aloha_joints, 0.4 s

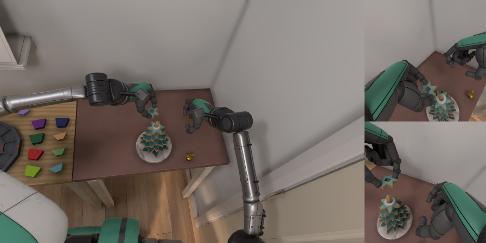R joints -24 84 63 108 107 -74 18, 478 -372 1015, -5 41 -91, 100 9 -1, 21, tips 17 22 107, 17 71 107, 6 44 74, -10 41 65, -22 39 59. L joints 121 -3 -81 76 -98 65 -108, 493 -260 1049, -16 -39 -91, -93 36 1, 16, tips 16 -25 124, 15 -66 125, 6 -44 64, -10 -42 58, -22 -42 52. Torso joints 154. Base. Camera 103 -249 1667, 49 -15 -86, -3 -99 15
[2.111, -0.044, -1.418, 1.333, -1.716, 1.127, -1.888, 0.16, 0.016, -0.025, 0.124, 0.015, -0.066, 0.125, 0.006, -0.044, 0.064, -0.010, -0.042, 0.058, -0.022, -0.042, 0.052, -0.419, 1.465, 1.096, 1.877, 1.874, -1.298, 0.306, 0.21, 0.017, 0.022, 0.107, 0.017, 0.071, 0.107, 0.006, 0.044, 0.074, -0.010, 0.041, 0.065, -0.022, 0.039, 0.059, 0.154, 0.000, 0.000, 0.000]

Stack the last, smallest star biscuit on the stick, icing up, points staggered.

[2.110, -0.044, -1.418, 1.333, -1.717, 1.126, -1.887, 0.01, 0.016, -0.030, 0.123, 0.016, -0.060, 0.124, 0.006, -0.044, 0.066, -0.010, -0.042, 0.058, -0.022, -0.041, 0.053, -0.419, 1.465, 1.095, 1.878, 1.873, -1.297, 0.307, 0.52, 0.017, -0.001, 0.125, 0.014, 0.099, 0.125, 0.006, 0.044, 0.074, -0.010, 0.041, 0.065, -0.021, 0.039, 0.059, 0.154, 0.000, 0.000, 0.000]
